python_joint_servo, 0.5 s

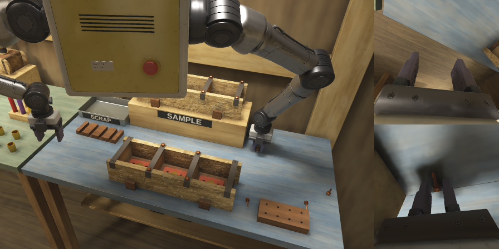R joints 28 63 -91 82 55 -32 -121, 282 -482 22, 3 -2 -100, -33 -94 1, 24. L joints -3 79 -68 137 22 -60 75, 130 345 190, 0 0 -100, 0 -100 0, 61. Torso joints 632. Base. Camera -714 -141 888, 80 -2 -60, 0 -100 2
right.servo_j([0.495, 1.108, -1.592, 1.438, 0.957, -0.557, -2.111])
right.gripper.move(0.024)
left.servo_j([-0.051, 1.387, -1.186, 2.384, 0.380, -1.041, 1.301])
left.gripper.move(0.061)
torso.move(0.632)
base.move(0.000, 0.000, 0.000)

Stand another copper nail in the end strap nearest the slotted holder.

right.servo_j([0.065, 1.168, -1.150, 1.642, 0.013, -0.590, -1.443])
right.gripper.move(0.027)
left.servo_j([-0.051, 1.388, -1.186, 2.385, 0.381, -1.042, 1.301])
